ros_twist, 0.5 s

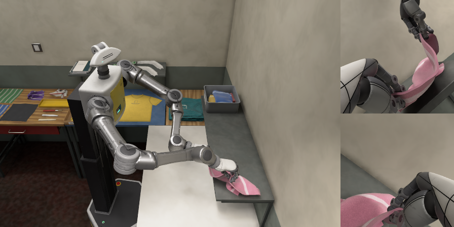R 808 -371 444, 22 4 -97, 96 16 23, 0, tips 18 46 133, 28 57 136, 6 59 136, -11 51 132. L 716 -217 365, 61 -5 -79, -79 6 -61, 0, tips 18 -47 134, 31 -56 136, 7 -56 136, -11 -51 131. Base. Camera 649 -1256 1485, -13 79 -61, 99 16 0

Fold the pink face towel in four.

right_twist: {linear: {x: 0.000, y: 0.000, z: 0.000}, angular: {x: 0.00, y: 0.00, z: 0.00}}
right_gripper: {position: 0.000}
right_thumb: {thumb_x: 0.000, thumb_y: 0.000, thumb_z: 0.000}
right_index: {index_x: 0.000, index_y: 0.000, index_z: 0.000}
right_middle: {middle_x: 0.000, middle_y: 0.000, middle_z: 0.000}
right_ring: {ring_x: 0.000, ring_y: 0.000, ring_z: 0.000}
left_twist: {linear: {x: -0.004, y: 0.029, z: 0.049}, angular: {x: 0.03, y: 0.16, z: -0.01}}
left_gripper: {position: 0.000}
left_thumb: {thumb_x: 0.000, thumb_y: 0.000, thumb_z: 0.000}
left_index: {index_x: 0.000, index_y: 0.000, index_z: 0.000}
left_middle: {middle_x: 0.000, middle_y: 0.000, middle_z: 0.000}
left_ring: {ring_x: 0.000, ring_y: 0.000, ring_z: 0.000}
cmd_vel: {linear: {x: 0.000, y: 0.000}, angular: {z: 0.000}}
